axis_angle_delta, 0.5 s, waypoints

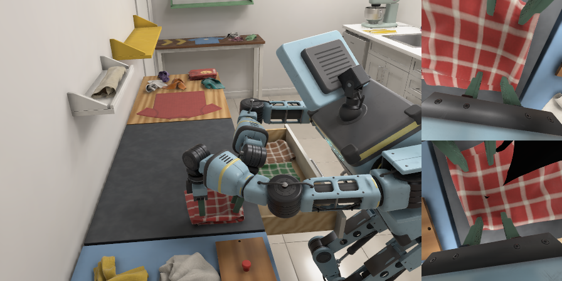R 523 19 834, 29 -3 -96, -1 -100 3, 40. L 642 21 833, -3 0 -100, 1 100 0, 40. Base. Camera 658 977 1600, -5 -88 -46, -100 8 -4

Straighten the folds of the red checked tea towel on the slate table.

right position: -0.3 2.9 1.3; rotation: -0.46 -0.07 -0.89 0.4; gripper: 6.0
left position: -0.1 3.4 1.2; rotation: 0.06 0.52 -0.85 0.4; gripper: 6.0
base: 0.0 0.0 0.0
